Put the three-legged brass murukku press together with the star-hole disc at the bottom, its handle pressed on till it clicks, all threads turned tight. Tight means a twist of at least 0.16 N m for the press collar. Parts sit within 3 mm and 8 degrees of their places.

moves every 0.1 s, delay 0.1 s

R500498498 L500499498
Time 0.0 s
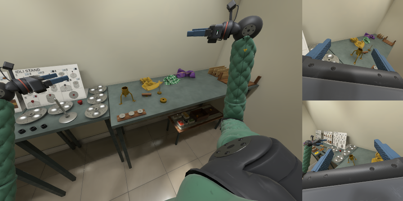C538 R547510400412507546546496589110e625625351 L380557376547507588588491454110e359649247

L505502499
L513507499499501501491
L525514500498503502500
L536520502497504503493
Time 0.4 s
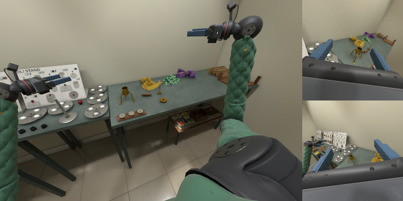C538 R547510399412507546546497589110e625625351 L388562377549510586587492451094e361651246

L544525503496505503500
L548526502495505504491e515509507
L549526501495506505500
L549526502495507505491
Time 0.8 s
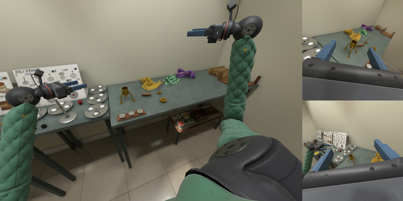C538 R547510400412507546546497589110e625625351 L406572378554518582584493446085e366654248

L548526502495506505500
L549526501495507505491
L549526501495507506500e514504514
L549526502495507506491e515503515
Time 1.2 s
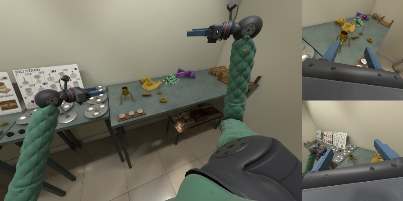C538 R547510399412507546546497589110e625624351 L429585380560530574578496438059e371656251

L549526502495507506500e515502515
R499498498 L548526501495507506500e515501515
L548529501495507506500
L546529502495506506500
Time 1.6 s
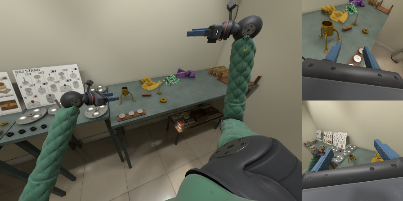C538 R546510399412507546546497589110e625624351 L447596381564539566573497431058e377658257

L545530502496506506500
L544530501497506506497
L541532500497505505500e520506510
L537532500497505505500e520507508
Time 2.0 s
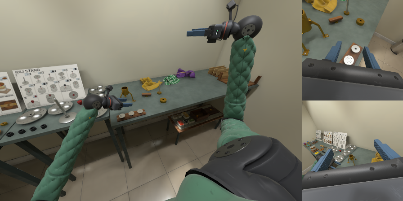C538 R546510399412507546546497589110e625624351 L466610382565548558567499426057e383659261

L529527500498504504500
L519519500499502502500
L509510499499501501500
L503503499
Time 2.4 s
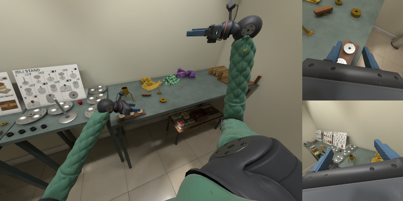C538 R546510399412507546546497589110e625624351 L475620383566552555564500423055e387661262

hold
hold
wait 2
L499498498
L499497497
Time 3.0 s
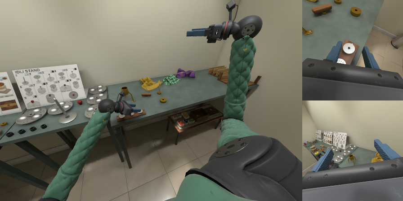C538 R546510399412507546546497589110e625624351 L475620383566552554564500423055e387661262

hold
L500497498
hold
hold
L502505504
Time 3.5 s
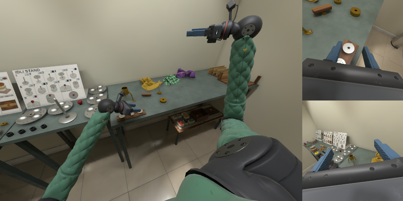C538 R546510399412507546546497589110e625624351 L475619382566552554564500423055e387661262

L504512509
L507518510
L509520509
L507516506
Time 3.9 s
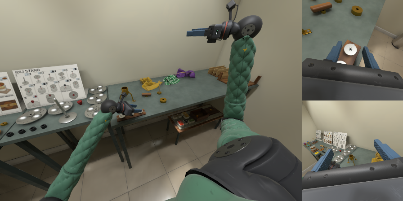C538 R546510399412507546546497589110e625624351 L478626386566552554564500423055e390663262

L503510503
L501504500
hold
hold
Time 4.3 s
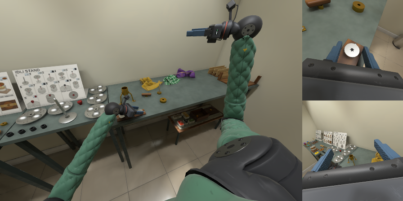C538 R546510399412507546546497589110e625624351 L479630388566552554564500423055e391663261

L500498499500500500483
hold
hold
hold
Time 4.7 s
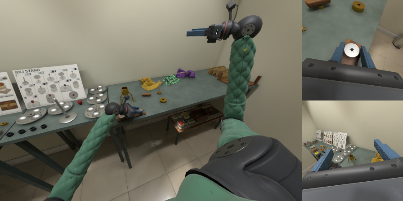C538 R546510399412507546546497589110e625624351 L479630388566552554564500423041e391663262

hold
L500499498501500500495
hold
hold
hold
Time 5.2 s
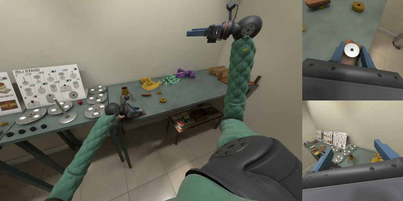C538 R546510399412507546546497589110e625624351 L479630388566552555564500423041e391664261

hold
L499489500500499500500
L498478501500498500500
L495464505500495500500e504490520
L492456509500492500500e506487524
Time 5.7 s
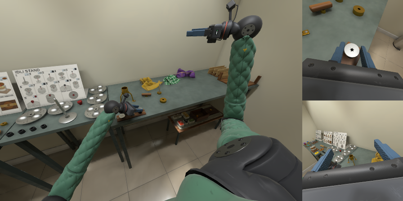C538 R546510399412507546546497589110e625624351 L478622389564552557566500425041e391661265

L487451516500489500500e506482529
L482453522500487500500
L478461529501486500500
L474468534501486500500
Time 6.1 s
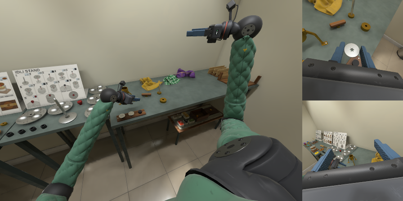C538 R546510399412507546546497589110e625624351 L470602401551552569580500440041e392653277

L472479536500487500500
L472488535500489500500e505486518
L479496526501493500500
L486499517501495500500
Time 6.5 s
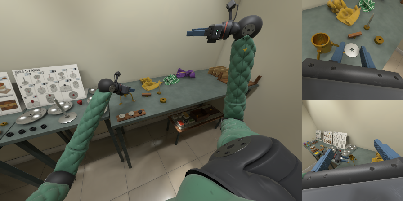C538 R546510399412507546546497589110e625624350 L460598413542552574587500451041e393647283

L494500507
L498499501
hold
hold
L494499504
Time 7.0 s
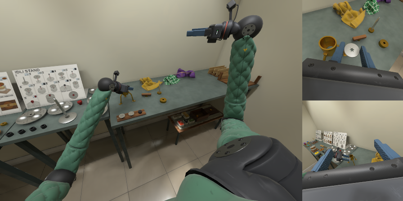C538 R546510399412507546546497589110e625624351 L459599415540552576588500453041e393647284

L489499509
L484498513
L482498516
L481499517
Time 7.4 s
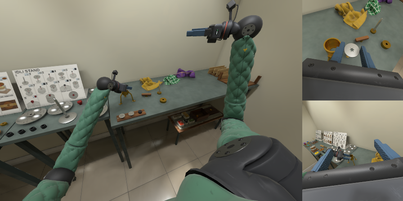C538 R546510399412507546546497589110e625624351 L454599420540552575588500453041e391644285

L481500516e500493507
L483503514
L487506511
L492507506
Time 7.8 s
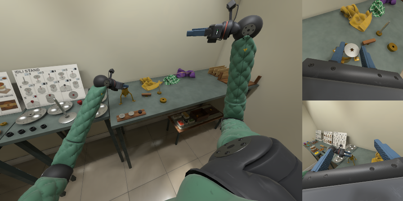C538 R546510399412507546546497589110e625624350 L447600427541552575588500453041e390642287

L497505501
hold
hold
hold
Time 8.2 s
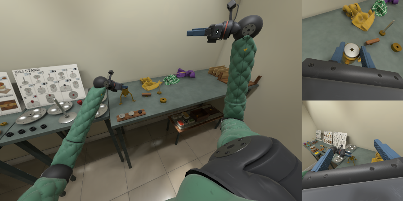C538 R546510399412507546546497589110e625624351 L445603428540552576588500453041e390642286

L500499499500500500513
hold
hold
hold
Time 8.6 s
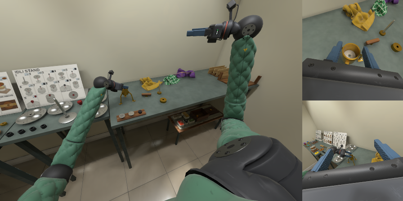C538 R546510399412507546546497589110e625624350 L445603429540552575588500453054e390642286

hold
hold
L502489499
L507479501500501500500
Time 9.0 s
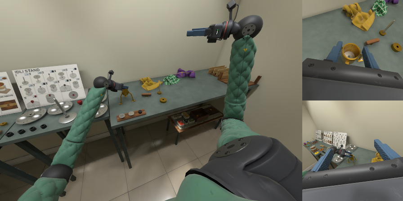C538 R546510399412507546546497589110e625624351 L446602429540552575588500453054e390642287

L522474505500502500500
L538477510500503500497e523485526
L548482513501504500500e530486527
L553489514501505500500e533487525
